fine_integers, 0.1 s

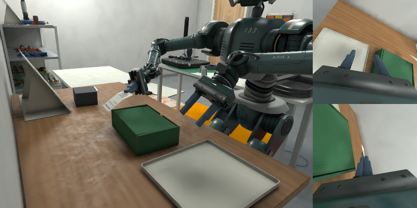R 578 -102 152, 76 61 -23, 29 0 96, 0. L 508 234 165, 74 0 -68, 18 -96 20, 55. Base. Camera 859 675 399, -44 -83 -34, -89 46 3
57794,-10245,15180,11158,18687,16049,25,50784,23355,16525,27532,3751,12079,5507,0,0,0

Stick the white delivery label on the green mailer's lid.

55439,-7073,15809,11472,18889,15955,0,50773,23358,16531,27523,3748,12080,5507,-6,-8,0
